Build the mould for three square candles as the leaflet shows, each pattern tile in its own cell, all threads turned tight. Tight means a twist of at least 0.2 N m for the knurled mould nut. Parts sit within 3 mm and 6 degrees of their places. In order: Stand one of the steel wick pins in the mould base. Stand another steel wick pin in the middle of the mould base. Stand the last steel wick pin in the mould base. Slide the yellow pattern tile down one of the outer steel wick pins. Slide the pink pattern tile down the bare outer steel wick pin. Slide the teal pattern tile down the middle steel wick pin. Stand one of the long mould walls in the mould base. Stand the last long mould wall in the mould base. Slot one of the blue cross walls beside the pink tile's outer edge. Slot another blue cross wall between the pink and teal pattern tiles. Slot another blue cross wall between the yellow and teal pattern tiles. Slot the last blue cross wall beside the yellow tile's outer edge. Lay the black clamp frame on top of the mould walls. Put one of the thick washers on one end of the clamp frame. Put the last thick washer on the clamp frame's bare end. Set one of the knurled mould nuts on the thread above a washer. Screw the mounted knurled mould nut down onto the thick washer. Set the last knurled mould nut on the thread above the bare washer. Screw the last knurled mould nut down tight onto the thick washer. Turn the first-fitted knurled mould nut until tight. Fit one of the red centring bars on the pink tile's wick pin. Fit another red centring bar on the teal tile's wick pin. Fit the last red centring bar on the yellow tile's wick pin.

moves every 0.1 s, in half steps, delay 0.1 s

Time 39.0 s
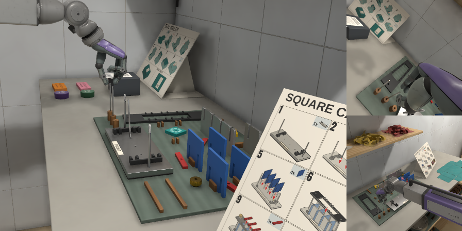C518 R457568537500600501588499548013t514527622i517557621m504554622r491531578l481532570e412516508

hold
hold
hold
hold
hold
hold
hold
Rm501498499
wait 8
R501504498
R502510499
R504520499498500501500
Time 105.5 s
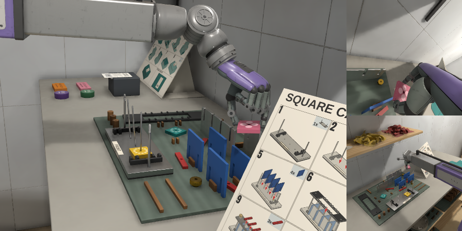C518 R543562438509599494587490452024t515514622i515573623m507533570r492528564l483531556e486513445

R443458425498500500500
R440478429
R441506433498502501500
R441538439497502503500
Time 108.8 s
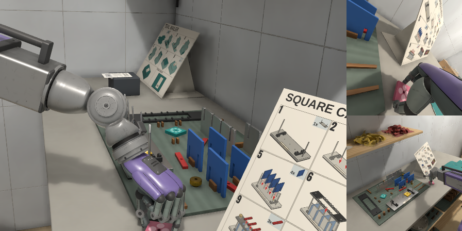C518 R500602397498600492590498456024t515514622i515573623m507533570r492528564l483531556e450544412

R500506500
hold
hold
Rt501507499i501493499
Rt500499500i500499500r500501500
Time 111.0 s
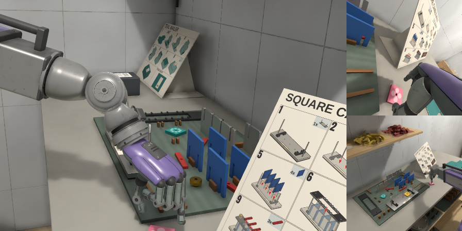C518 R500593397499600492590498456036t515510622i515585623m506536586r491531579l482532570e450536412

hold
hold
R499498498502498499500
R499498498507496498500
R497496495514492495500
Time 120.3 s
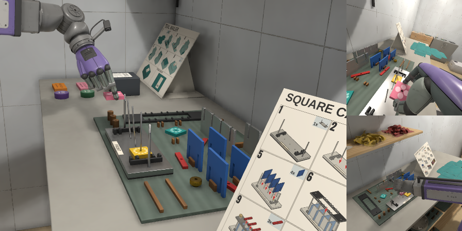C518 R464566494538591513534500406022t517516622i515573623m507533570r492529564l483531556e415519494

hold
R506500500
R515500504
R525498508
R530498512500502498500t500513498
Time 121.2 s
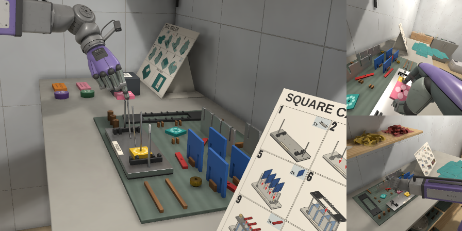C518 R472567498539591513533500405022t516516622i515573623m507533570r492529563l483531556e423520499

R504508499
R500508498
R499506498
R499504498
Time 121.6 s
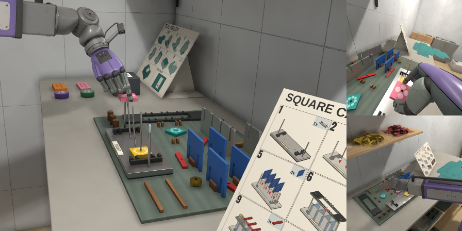C518 R473569498539591513533500406022t516516622i515573623m507533570r492529563l483531556e423522499

hold
hold
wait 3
R500504498
R502512499
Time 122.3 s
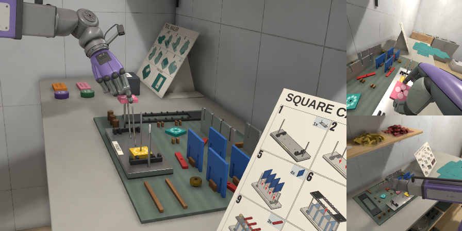C518 R473569498539591513533500406022t516516622i515573623m507533570r492529563l483531556e423522499

R505522497
R507530496500500498500
R509538496
R509540498500500498500
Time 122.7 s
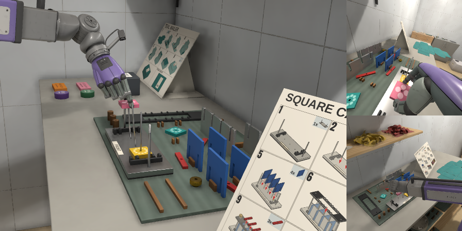C518 R475576498540591513533499406022t516516622i515573623m507533570r492529563l483531556e425528499

R505544497
R500544498
R499544498
R500542498
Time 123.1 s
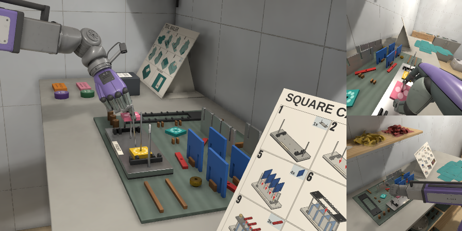C518 R476584498541590513533499405022t516516622i515573623m507533570r492529563l483531556e425535499

R500534498
R499524498
R499512498
hold
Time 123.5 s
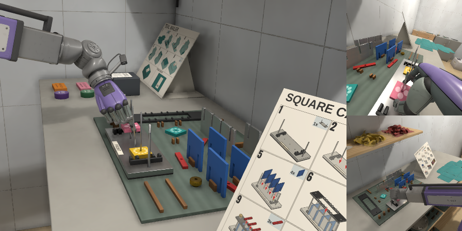C518 R475591498540590513533499405022t516516622i515573623m507533570r492529563l483531556e425540500

hold
hold
hold
R500502498
R500508498
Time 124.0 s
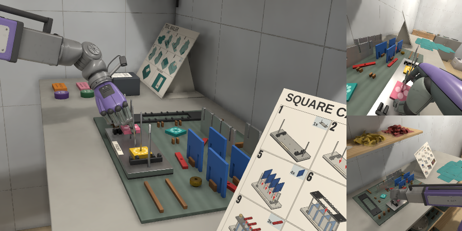C518 R476591498540591513533499406022t516516622i515573623m507533570r492529563l483531556e425540500

R500514498
R499516496500500502500
R499516496
R500514498
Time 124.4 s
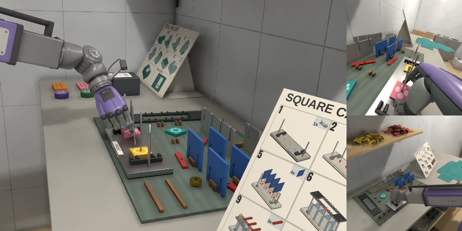C518 R476594498540591513533499406022t516516622i515573623m507533570r492529563l483531556e426543500

R500510498
R500506498
hold
hold
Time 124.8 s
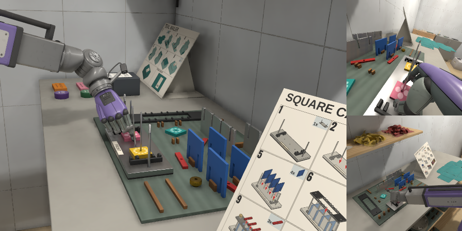C518 R476596498540591513533499406022t516516622i515573623m507533570r492529563l483531556e426545500

hold
Rt500506499i501493499r500500499
Rt501500500i500499500r500500501l501500500
Rt500499500i500501500r499500500l499500500
Rr500500499l499500500
Rt500499500i500501500r500500499l500500501
Rt500499500i500501500m500500501r500500501
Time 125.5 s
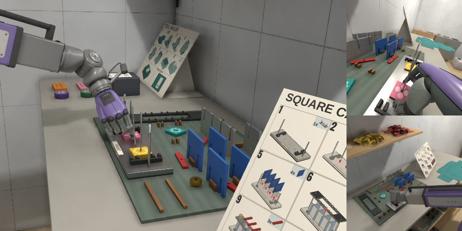C518 R476596498540591513533499406025t516514622i515575623m507533570r492528564l482531556e426545500

Rt500495500i500505500m500500502l501500502
Rt499496500i500506500m500500506r500501505l501499506
Rt499498500m500500508r500501505l501499507
Rt499502500i500503500m500502511l500500506
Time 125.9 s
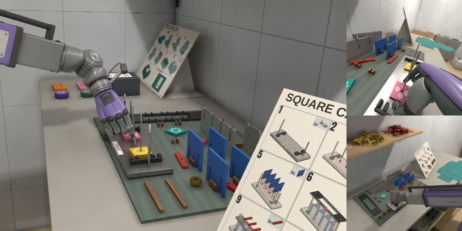C518 R476596498540591513533499406031t516510622i515580623m507533574r492529568l483531560e426545500

R499496498m500503509r499502507
R499492498m500501504r499502507l500500503
R495482497m500501503l500502507
R489472495m499501503r500501503
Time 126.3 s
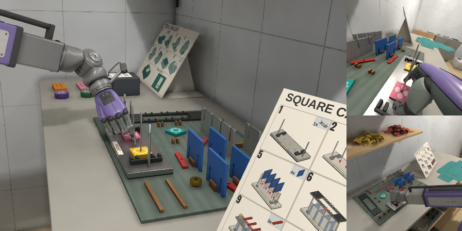C518 R475595498540591513533499406031t515512622i515582623m507535583r491531576l482531565e426543499

R478464490
R467460485
R465462485m500501501l500500502
R472470489
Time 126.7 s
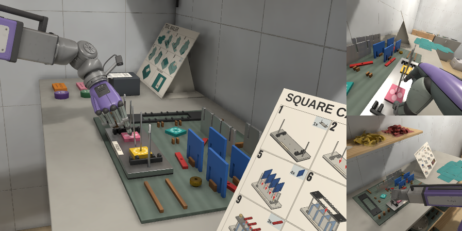C518 R470587495540591513533499406031t515512622i515582623m506536586r491532578l482532570e420537497

R481482493l500500501
R491492496
hold
hold
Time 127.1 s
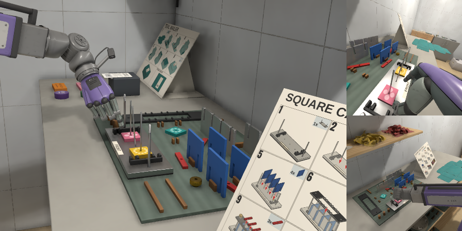C518 R467585495540591513533499406032t515513622i515582623m506536587r491532578l482532570e418535496

R500488498t500498500i500502500
R500474498i500503500
R499450496500498500500t500498500
R500430494500496500500
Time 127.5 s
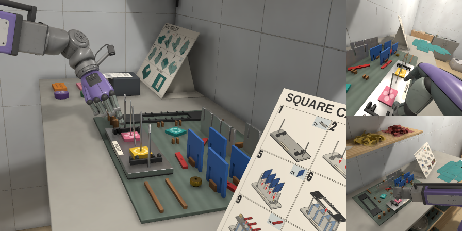C518 R467580495539591513533499406035t515511622i515585623m506536587r491532578l482532570e418531496

R501420490500490500500
R505422489500484500500
R517436496500476500500
R535456509500470500500
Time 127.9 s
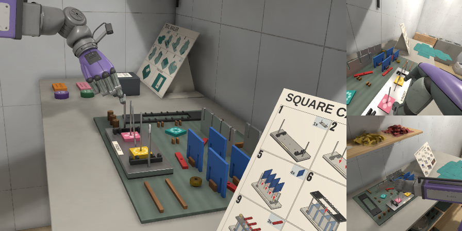C518 R469564494537591518546500411035t515511622i515585623m506536587r491532578l482532570e417518491

R557480527500468500500
R572502543500470500500
R579520555500474500500
R582534558502478499500
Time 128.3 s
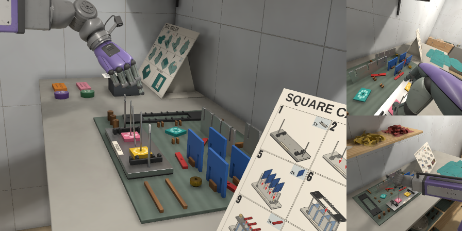C518 R481565502532592524561500420035t515511622i515585623m506536587r491532578l482532570e427518493

R580548558502482499500
R575560554502484499500
R570568551500486500500
R565574546500488500500
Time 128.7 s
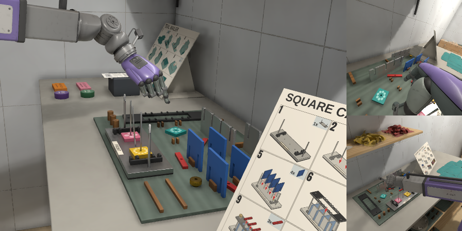C518 R499578515528592528570500429035t515511622i515585623m506536587r491532578l482532570e441528501

R556572539500490498500
R545564532502492499500
R528546520
R514528510
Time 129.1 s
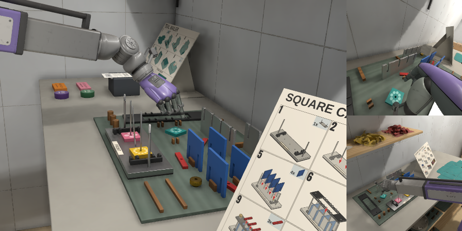C518 R507590521528591530573500432035t515511622i515585623m506536587r491532578l482532570e451539507

R503512503
hold
hold
hold
hold
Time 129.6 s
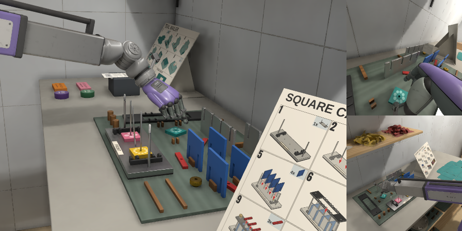C518 R507591521528591530573500432035t515511622i515585623m506536587r491532578l482532570e451540507

R500506498
R500516498
R502528499
R502534499
R500534498
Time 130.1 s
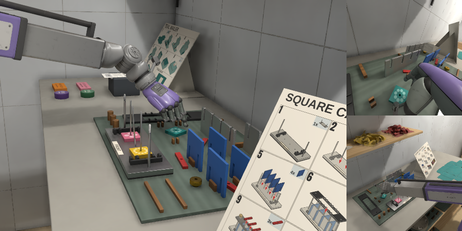C518 R507595521528591530573500432035t515511622i515585623m506536587r491532578l482532570e452545508

R499530498
R499518498
R499510498
hold
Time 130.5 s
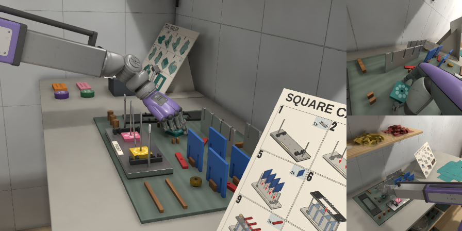C518 R507600521528591530573500432035t515510622i515585623m506536587r491532578l482532570e452549508

hold
R500502498498500500500
Rt498499500
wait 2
Rt498503500i500496500
Rt499504500i500495500
